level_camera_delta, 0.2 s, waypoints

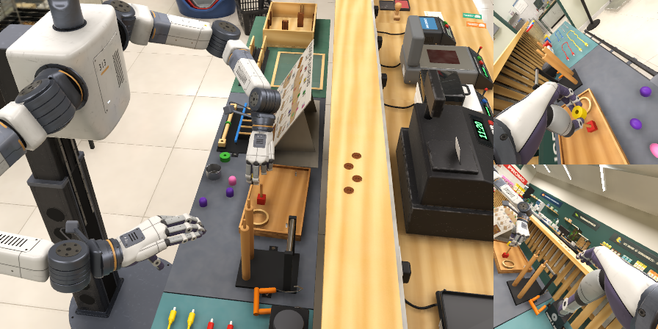R -158 775 685, 55 77 34, 66 -64 40, 96, tips 15 -12 123, 21 106 124, 4 106 125, -13 107 122, -28 104 102. L 4 958 1103, 0 100 -1, 15 1 99, 18, tips 14 -31 124, 25 -65 125, 6 -63 125, -10 -42 56, -22 -42 51. Camera 1887, -1 64 77, 100 2 0

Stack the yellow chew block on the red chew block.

R500500500t500500500 L518506508500500500485t502483495i498510497m500508497r500500500l500500500
